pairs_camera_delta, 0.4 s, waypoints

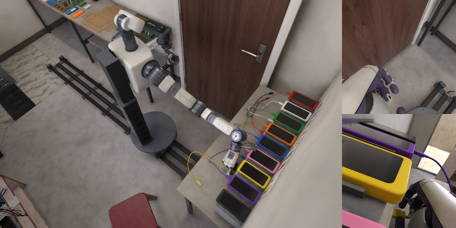R 366 340 1266, 23 80 55, -70 53 -48, 5, tips 15 35 105, 17 66 110, 7 45 63, -10 43 56, -22 41 51. L 17 -394 1762, -6 96 28, -86 9 -51, 14, tips 17 -26 106, 17 -67 108, 7 -43 74, -10 -40 66, -21 -39 60. Base. Camera 2104, -10 -54 -84

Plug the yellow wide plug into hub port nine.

R: position x=-8 y=-6 z=+2 rotation rx=+0.1 ry=-0.2 rz=+0.0 grip=+10 thumb thumb_x=+2 thumb_y=-9 thumb_z=+2 index index_x=+0 index_y=+2 index_z=-1 middle middle_x=-1 middle_y=-1 middle_z=+9 ring ring_x=+0 ring_y=-1 ring_z=+4 little little_x=+1 little_y=-2 little_z=+4 | L: position x=+0 y=+0 z=+0 grip=+1 thumb thumb_x=+0 thumb_y=+1 thumb_z=+1 index index_x=+0 index_y=+0 index_z=+0 middle middle_x=+0 middle_y=+0 middle_z=+0 ring ring_x=+0 ring_y=+0 ring_z=+0 little little_x=+1 little_y=+0 little_z=-1 | base forward=+0 left=+0 turn_left=+0.0
